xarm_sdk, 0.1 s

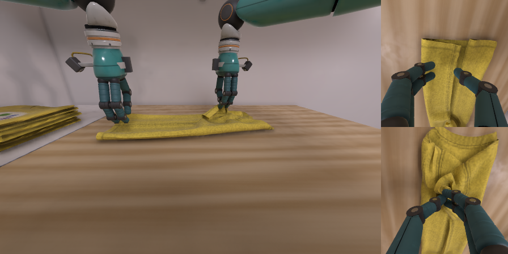R 614 -110 64, -1 1 -100, -96 -28 1, 0, tips 0 -5 146, 12 3 147, -12 5 147. L 514 177 58, 14 2 -99, 99 10 14, 36, tips 0 27 146, 12 -26 147, -12 -26 147. Base. Head 0 22. Camera 186 0 151, 93 0 -38, 0 -100 0
right.set_servo_cartesian([613.8, -109.9, 63.7, 179.5, 0.7, -73.5])
right.set_gripper_position(0)
right.move_thumb(0.0, -4.8, 145.7)
right.move_index(11.5, 3.5, 147.0)
right.move_middle(-11.5, 4.9, 147.3)
left.set_servo_cartesian([513.7, 176.9, 58.2, 172.0, -0.2, 95.6])
left.set_gripper_position(240)
left.move_thumb(0.0, 26.8, 145.7)
left.move_index(11.5, -26.0, 146.6)
left.move_middle(-11.5, -25.9, 146.7)
base.move(0.0, 0.0, 0.0)
head.move(0.0, 22.1)

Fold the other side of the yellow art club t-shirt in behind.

right.set_servo_cartesian([612.8, -109.9, 65.7, 179.5, 0.7, -73.5])
right.move_thumb(0.0, 20.5, 129.5)
right.move_index(11.5, -17.5, 135.8)
right.move_middle(-11.5, -16.9, 135.9)
left.set_servo_cartesian([513.7, 175.9, 55.2, 172.0, -0.2, 95.6])
left.set_gripper_position(242)
left.move_thumb(0.0, 27.6, 145.6)
left.move_index(11.5, -26.0, 146.5)
left.move_middle(-11.5, -26.0, 146.7)
base.move(-0.1, 0.0, 0.0)
head.move(-0.1, 22.2)
